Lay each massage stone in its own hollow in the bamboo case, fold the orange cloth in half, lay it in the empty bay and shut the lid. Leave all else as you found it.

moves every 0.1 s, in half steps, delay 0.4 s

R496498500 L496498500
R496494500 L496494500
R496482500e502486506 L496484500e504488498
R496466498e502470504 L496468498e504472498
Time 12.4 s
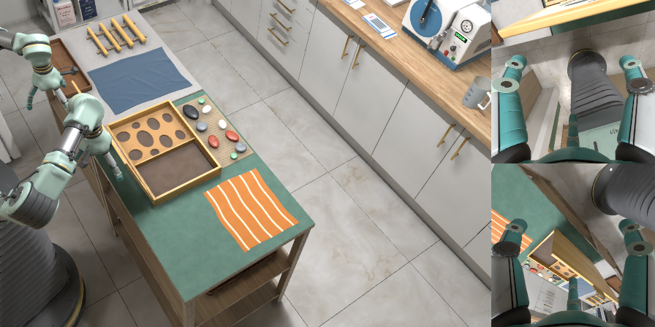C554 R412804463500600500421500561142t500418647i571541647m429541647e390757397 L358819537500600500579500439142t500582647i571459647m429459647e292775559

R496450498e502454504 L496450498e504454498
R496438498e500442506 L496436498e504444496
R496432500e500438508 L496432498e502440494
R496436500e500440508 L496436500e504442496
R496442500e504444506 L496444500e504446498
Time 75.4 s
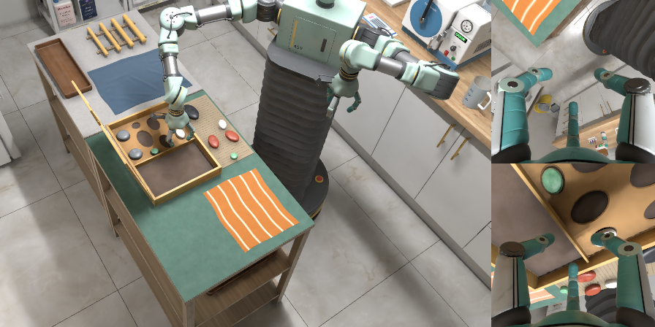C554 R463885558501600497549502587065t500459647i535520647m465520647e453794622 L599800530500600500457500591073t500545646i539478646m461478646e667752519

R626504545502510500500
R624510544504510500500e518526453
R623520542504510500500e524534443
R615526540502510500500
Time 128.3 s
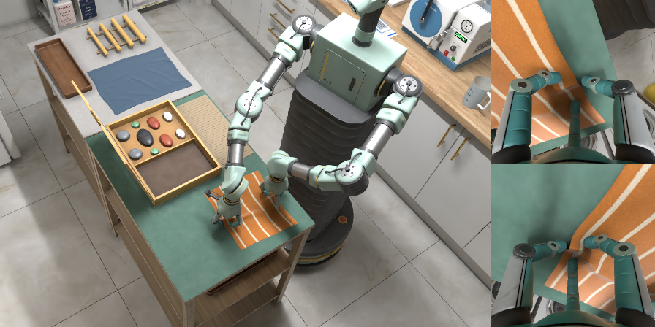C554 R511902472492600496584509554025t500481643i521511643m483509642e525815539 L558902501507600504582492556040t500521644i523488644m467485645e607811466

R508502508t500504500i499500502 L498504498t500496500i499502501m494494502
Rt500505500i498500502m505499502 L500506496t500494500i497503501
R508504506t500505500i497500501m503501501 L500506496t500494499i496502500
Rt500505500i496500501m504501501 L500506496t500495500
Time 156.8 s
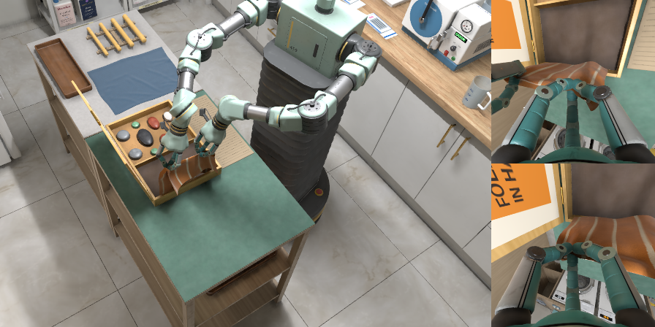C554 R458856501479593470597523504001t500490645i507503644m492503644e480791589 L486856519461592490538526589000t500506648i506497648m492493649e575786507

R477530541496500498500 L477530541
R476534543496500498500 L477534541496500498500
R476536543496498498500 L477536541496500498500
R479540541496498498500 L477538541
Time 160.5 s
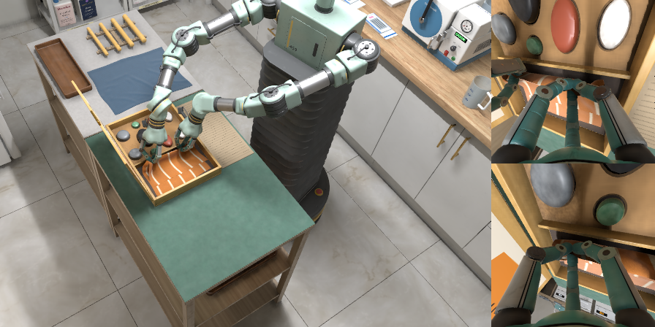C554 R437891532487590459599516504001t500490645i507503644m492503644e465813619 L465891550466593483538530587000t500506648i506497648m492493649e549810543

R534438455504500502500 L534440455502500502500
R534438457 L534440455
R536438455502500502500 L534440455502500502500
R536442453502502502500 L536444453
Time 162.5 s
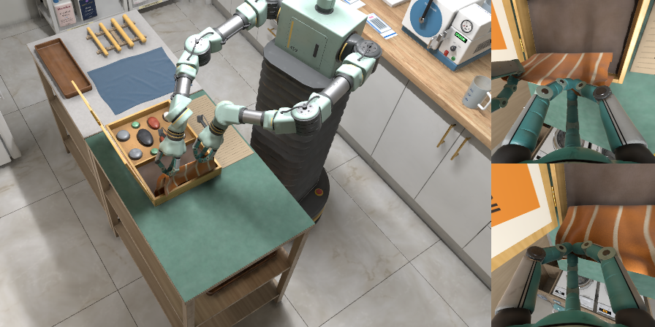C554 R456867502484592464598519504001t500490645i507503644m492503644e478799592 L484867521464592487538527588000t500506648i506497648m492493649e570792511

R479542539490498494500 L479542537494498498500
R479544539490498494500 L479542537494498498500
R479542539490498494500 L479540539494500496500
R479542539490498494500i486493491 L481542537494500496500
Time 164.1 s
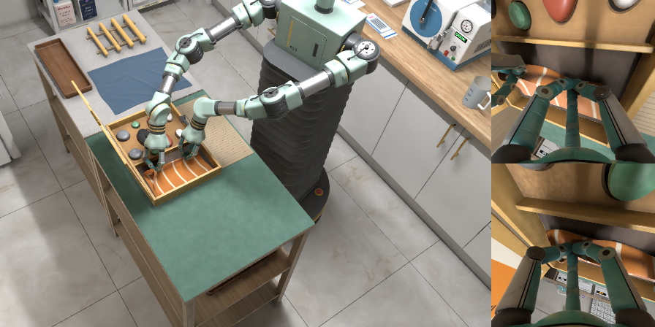C554 R441895524498584445600506506001t500490645i507503644m492503644e470822618 L469895543472593475538534586000t500506648i506497648m492493649e549811544

R506494502510504506500t500508496i490495494m511495494 L504494502502500504500t500486491i483509488m520513486
R506490500514504510500t500505498i493497497m507497497 L504492502504502504500t500501496i498501495m505505494
R506488498518504513500t500497500i502502500m499502500 L504490500508502504500t500501498i499500498m502503497
R506486498521504515500t500492501i508506502m492506502 L504488500508502506500t500510499i508494499m494498498
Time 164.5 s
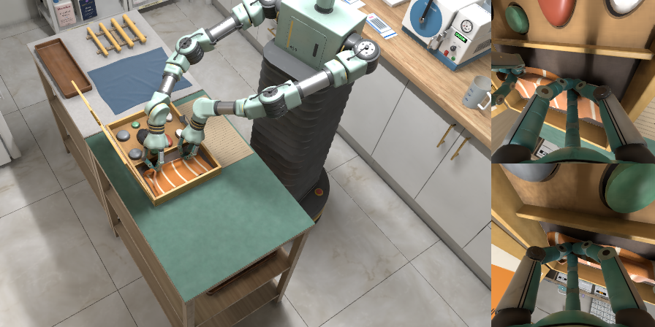C554 R440896525498584445600506506001t500490645i507503644m492503644e470822618 L469896543472593475538535586000t500506648i506497648m492493649e549812545

R508486498523506515500t500493501i508506502m493505502 L506488498508502506500t500507501i505495501m497500499
R508484496525506517500t500490501i510507502m490506502 L506486500508502506500t500513500i512492500m489495498
R508484496525506517500t500495501i506503501m494503501 L506486498510502506500t500504500i504497500m496498500
R508482496523504517500t500494501i506503501m494504501 L506486498510502506500t500508500i508495500m491495500
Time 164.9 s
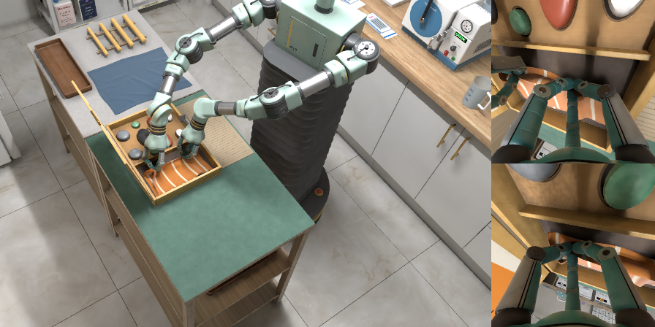C554 R440895525493587451599510505003t500489645i508503644m492504644e469820616 L468895544470593477538534586001t500508646i507498646m492494648e549812543

R508482496521504515500t500496500i504502500 L508486494508502506500t500504500i504498500m496497501
R508484494520504513500t500496500i504502500m496502500 L508486494506502504500t500506500i506497500m494496500
R508486494518504511500 L508486494506502504500
R508490496512502508500
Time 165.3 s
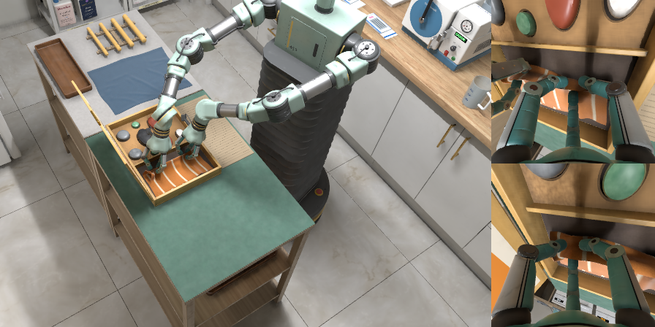C554 R441894524484592464598519504025t500479646i518510646m482510646e471815609 L468894544467593482538531587021t500519646i516491646m484491646e551811539

hold
hold
hold
R502502508506502504500t500501500i499500500m501500500 L500500510506500504500t500499500i499501500m501501500
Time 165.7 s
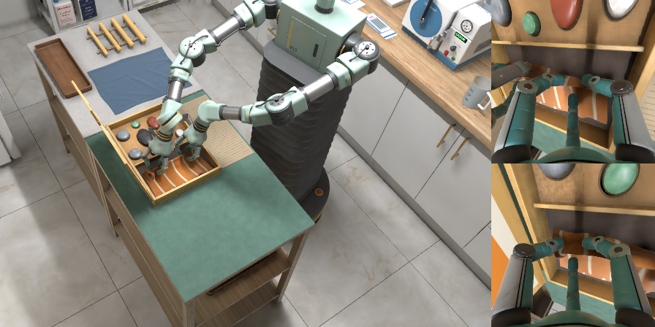C554 R441892524476594475597526504034t500475646i522512647m478512647e474811602 L469892543464592486538528588034t500525646i522488646m478487646e554811535

R499506514512504508500t500504499i494497498m506497498 L495502518512502508500t500497499i496502499m504502499
R497504516516504511500t500503500i497499500m503499500 L495502520516502511500t500497500i498501500m502501500
R495498516518504513500t500504499i495497498m505497498 L495500518518504513500t500497499i496502499m503502499
R495496516518504511500t500501501i499500501m501500501 L495498516516504513500t500493498i491505497m508505497
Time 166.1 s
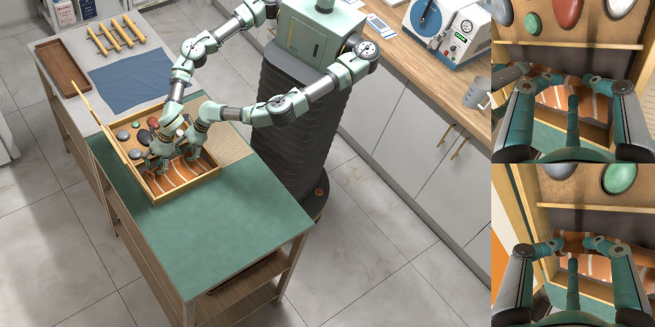C554 R441892523474594478596528504036t500474647i523513647m477513647e475811601 L469891542463592487538528588036t500526646i523487646m477487646e554810534

R495496516516504511500t500503499i496498499m504498499 L493498516516504511500t500497501i497502501m503502501
R493498518512502508500t500502500i500500501m500500501 L495500516512502508500
R495500518510502508500t500503499i497498499m503498499 L495502516510502508500t500500501i499500500m500500501
R495504516t500507497i492495496m508495496 L496506512506502506500t500498500i499500500m501501500
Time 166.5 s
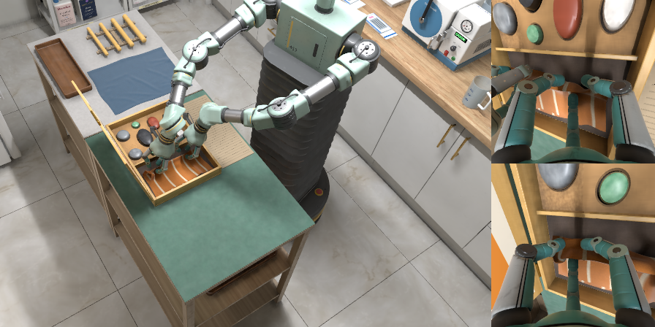C554 R440893526469594486595532505028t500478646i519511646m481511646e477811598 L467892545459591495538523590030t500523646i520489646m480488646e556813533

R497506514t500503501i497498501m503498501 L496508512t500496498i496502498m504502498
R498508512t500499502i501501502m499501502 L498510510t500492497i491505496m509505496
R500508510t500500501i499499500m501499500 L500508510t500499500i500500501m501500500
R500504510t500501501i500500501m500500501 L500506506t500496499i496503498m505503498
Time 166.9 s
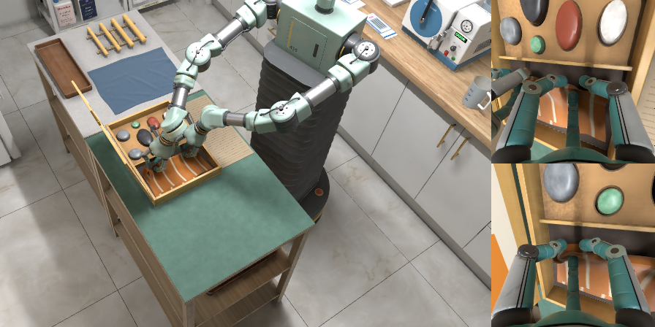C554 R438893528464593493593537506023t500481646i517510646m483510646e479810595 L466893548454589502538518591023t500519647i516491646m483490646e558816532

R502500508t500504498i495497498m505497498 L502502506t500502502i503498503m497499503
R502492506t500508496i490494495m510494495 L502492504t500498499i497502499m502501499
R504482504t500499501i502501501m499501501 L504482502t500503501i503498502m497498502
R504464504496498498500t500497502 L504466502496498498500t500502501
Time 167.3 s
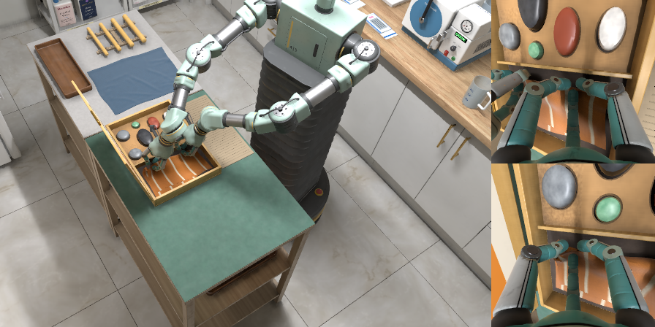C554 R437895530463593495592538506016t500483646i514508646m486508646e479811595 L464895550452588504539517591010t500514645i511494644m489493644e557818534

R504448502492498496500t500495502m494504503 L506450500492498494500
R504432500488498492500m497502501 L506434500488498492500e482454497
R506428500486498490500t500499500 L506428500486498490500e482448499
R506442500e477466519 L506444500
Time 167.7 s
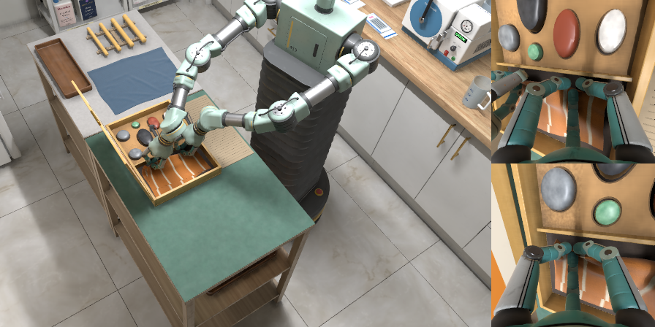C554 R437895531463593495592538506005t500488644i508504644m491505644e479811596 L464895550452588504539517591010t500514645i511494645m489493645e557818534

R506468500494498496500e492482506 L504468500494498496500
hold
L504494498
hold
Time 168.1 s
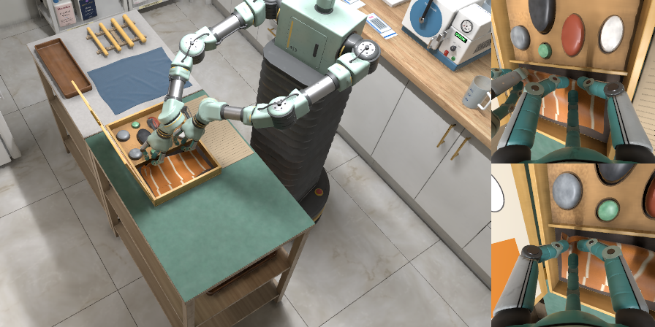C554 R437886530466593489594535505016t500484646i514508647m486508647e472805601 L464886550456590498539521590016t500516646i514492646m486492646e555810533

hold
hold
R502470508502496502500t500496500i504502500m496502500 L506470500500502496500t500505500i504498500m496498500
R497444514504490506500t500487500i511507500m489506500 L510444496500502494500t500513500i512493500m489494500
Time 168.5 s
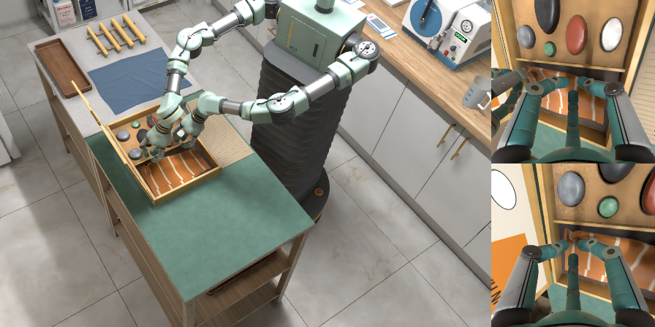C554 R437882530468594486594533505017t500483646i514508647m486508647e470802603 L464882550458591496538522590016t500516646i514492646m486492646e554807533

R495426518508478512500t500480500i518510500m482510500 L522418491500504490500t500518500i516491500m484491500
R495424518511468516500t500476500i522513500m478513500 L539410483500504488500
R495426518515462521500t500474500i524514500m476514500 L559416474501504486500
R495426516515460523500 L573428465501504484500
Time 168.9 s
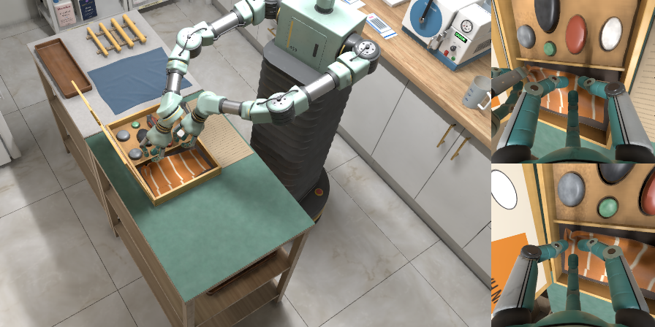C554 R437880530468594487594533506021t500481646i516509647m484509647e470801604 L464880550459591496539522590020t500519646i515491646m484491646e554807533

R496428514517458523500 L588448459501504484500
R494428512517458523500 L594462455501504484500
R490428510517458521500 L598474453501504484500
R488428508515458521500 L598476451501506484500
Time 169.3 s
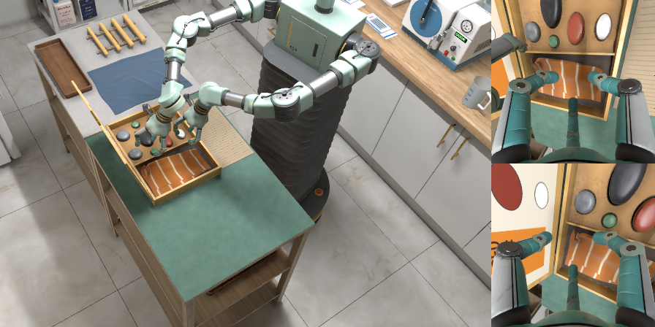C554 R435868533461591486588541525079t500451647i541524647m459524647e466792608 L471866547465594497542519589053t500535646i530483646m470483646e556795527

R486428505515460521500 L600478454501506484500e562480446
R484428505515460523500 L600478454501504484500e562480450
R484428501515458523500 L600480454501504484500
R482428499515458523500 L598478451501504484500
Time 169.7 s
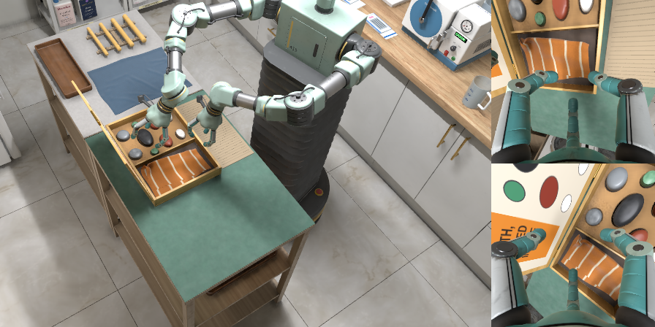C554 R433856535453587484572548550092t500446647i547527647m453527647e464782611 L486860539473596497546515588054t500535646i530483646m470483646e564787516

R480430497515458523500 L598480451503504484500
R478432497515460523500 L598478451503504484500
R476432495515458523500 L600478454501504484500
R476430493515458521500 L598478453501506486500
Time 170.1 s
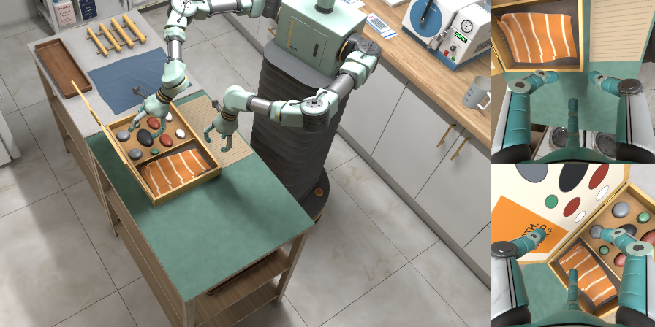C554 R430844535447582479551551569093t500446647i547527647m453527647e464773615 L503857531482598498550511586054t500535646i530483646m470483646e576782506

R474432493515458521500 L596480455501506486500
R472432491515460523500 L588480457501504486500
R470434489515460523500 L575484465500502488500
R464438487513460522500 L559486474500502490500
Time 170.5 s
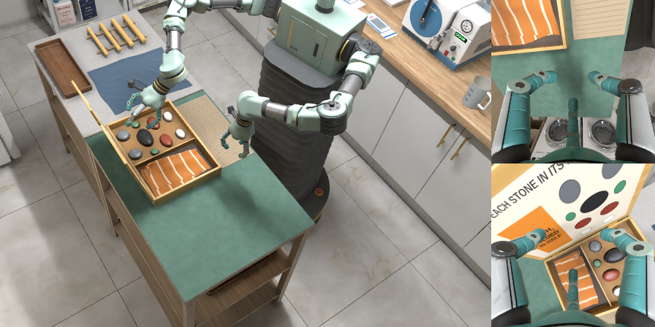C554 R425833534442577473525549584093t500446647i547527647m453527647e463766618 L520853522491600499552505585054t500535646i530483646m470483646e588777500

R453442478511464518500 L535492485
R437450470509470516500 L516494495
R425468457
R416490449504492506500 L502498500
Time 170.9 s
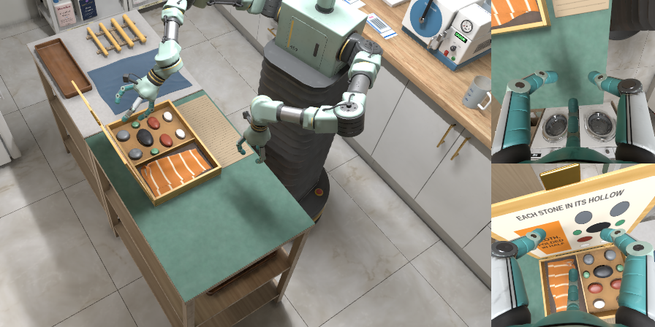C554 R420822532440572465498542591093t500446647i547527647m453527647e464761621 L534851515498600500555501584054t500535646i530483646m470483646e599773495

R420510449
R432518454
R449522466
R473516483
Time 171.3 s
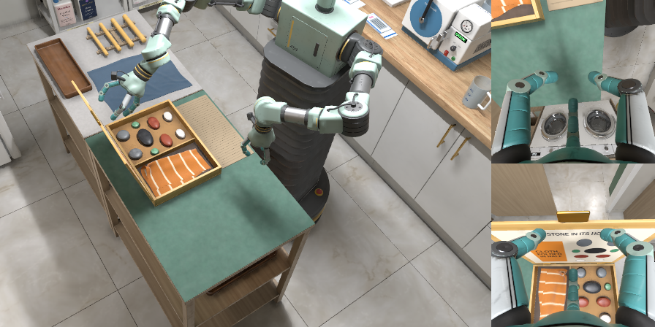C554 R409815526441570460481536591093t500446647i547527647m453527647e464761619 L537850514500600500555500583054t500535646i530483646m470483646e602771495

R492508496
hold
hold
hold
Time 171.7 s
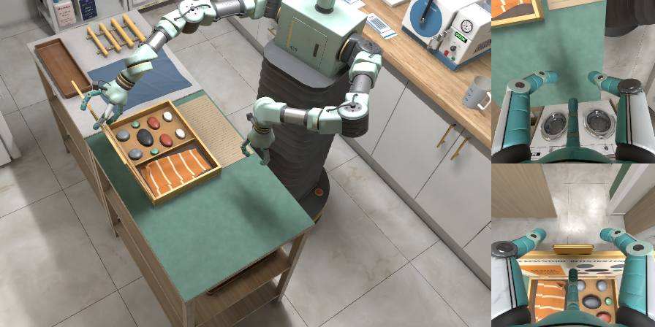C554 R397818518441570460480535591093t500446647i547527647m453527647e470771603 L537850514500600500555500583054t500535646i530483646m470483646e602771495

hold
hold
hold
R510498508 L502498500
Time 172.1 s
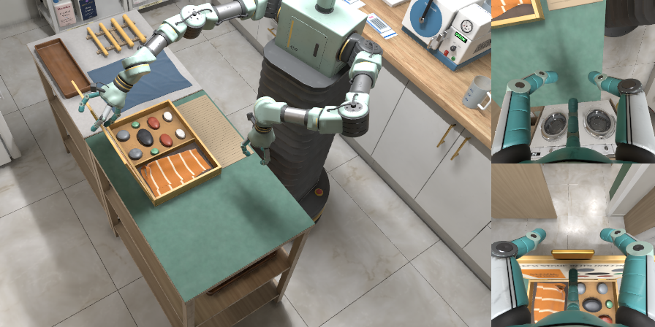C554 R396819517440569460480536591093t500446647i547527647m453527647e472774600 L537850514500600500555500583054t500535646i530483646m470483646e602771495

hold
L502498502
hold
hold
R510514506500498498500
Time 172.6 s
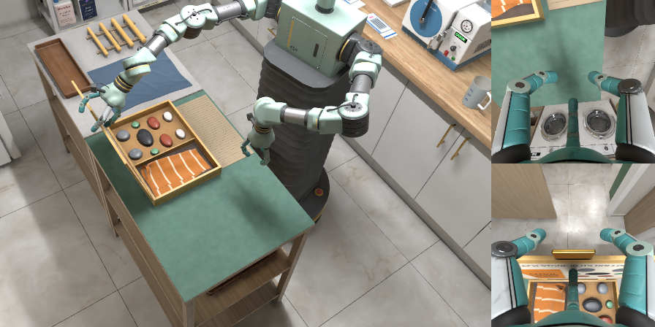C554 R396819517440569460480536591093t500446647i547527647m453527647e472774600 L537850514500600500555500583054t500535646i530483646m470483646e602771495

R514530508
R514540510
R514534510498500500500
R517516515496500504500
R527502519496500506500
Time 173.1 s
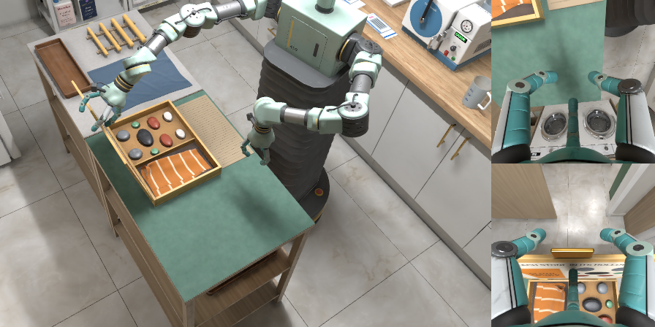C554 R396819518440569460480536591093t500446647i547527647m453527647e471774601 L537850514500600500555500583054t500535646i530483646m470483646e602771495

R537490527494500510500
R549488534492500512500
R559486540490500514500e480460559
R564488544489500516500
